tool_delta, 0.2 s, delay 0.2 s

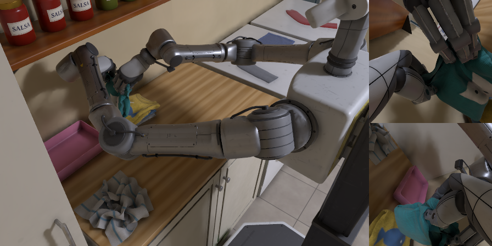R -228 698 970, -41 88 23, -69 -13 -72, 3, tips 18 45 133, 20 64 135, 7 63 135, -11 58 132. L -306 698 1044, -9 87 48, -66 30 -68, 0, tips 18 -48 132, 20 -65 136, 7 -63 135, -11 -56 132. Base. Camera 915, 0 67 75, 100 0 0

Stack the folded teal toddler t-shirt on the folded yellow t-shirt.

R488511511499498501497t504533483i502478490m499488494r500500500 L484513506500499500499t504470484i501525489m499511495r500500500 B500500500
